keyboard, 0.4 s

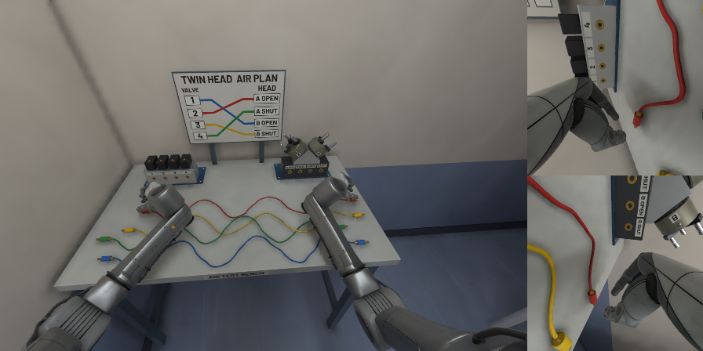R 353 578 594, 82 57 9, -11 0 99, 11, tips 15 31 134, 17 70 135, 7 47 80, -11 44 71. L -456 581 534, -82 58 -5, 7 1 -100, 11, tips 15 -31 134, 16 -70 136, 7 -47 80, -11 -43 72. Base. Camera 1482, 0 64 77, 100 0 0

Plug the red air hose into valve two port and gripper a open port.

R> d8 f26 w3 k1 L> d1 f25 w2 j1
